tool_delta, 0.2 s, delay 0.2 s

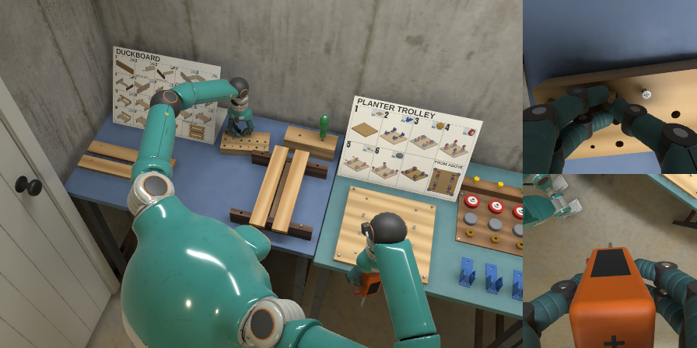R 245 1090 486, 2 100 1, 96 -2 27, 35, tips 0 -25 144, 12 27 146, -12 28 146. L -87 1430 1228, 0 100 0, 96 1 -27, 0, tips 0 7 145, 12 -9 147, -12 -4 145. Base. Camera 1483, -1 81 59, 100 1 0

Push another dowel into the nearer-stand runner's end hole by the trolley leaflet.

R500500499500500500485t500534484i500470489m500469488 L500500494t500495498i500507498m500500500 B500500500
